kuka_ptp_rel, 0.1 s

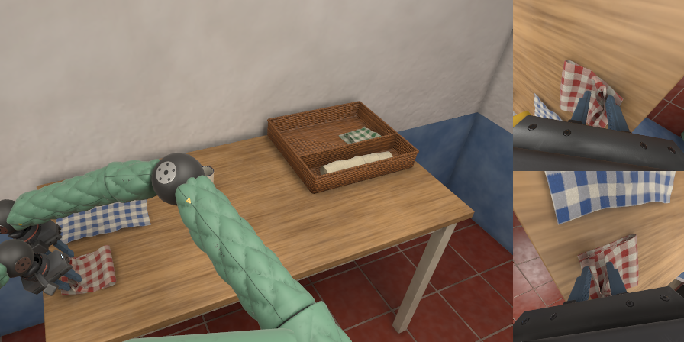R joints 107 -6 -124 65 -65 93 66, 840 143 41, -11 -45 -89, -6 -89 46, 29. L joints 86 52 -91 113 92 -60 62, 742 140 40, 14 -45 -88, -1 89 -46, 28. Torso joints 531. Base. Camera -105 61 1019, 67 -39 -63, -47 -88 4

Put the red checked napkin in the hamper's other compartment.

R: PTP_REL {A1 -0.08, A2 -0.33, A3 0.10, A4 -0.41, A5 0.06, A6 0.17, A7 -0.02}
L: PTP_REL {A1 -0.06, A2 0.39, A3 0.12, A4 -0.02, A5 0.23, A6 -0.10, A7 -0.48}
